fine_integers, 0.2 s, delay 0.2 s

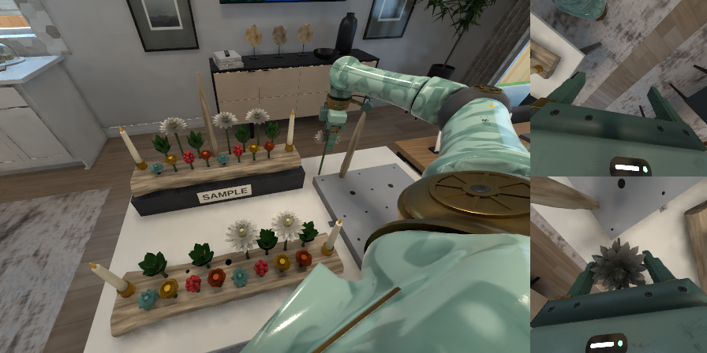R 385 -611 209, 0 0 -100, -64 77 0, 81. L 326 423 309, 0 0 -100, 0 100 0, 110. Base. Head -43 44. Camera 106 -56 605, 52 -49 -70, -68 -73 0
38503,-61120,20858,10738,-29512,45,8136,32574,42337,30927,11,-31395,17,11000,0,0,0,-7534,7731

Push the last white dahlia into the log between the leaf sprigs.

40930,-51191,21529,10744,-29498,-39,7748,32599,42376,30904,12,-31393,29,11000,6,10,-1,-7520,7733
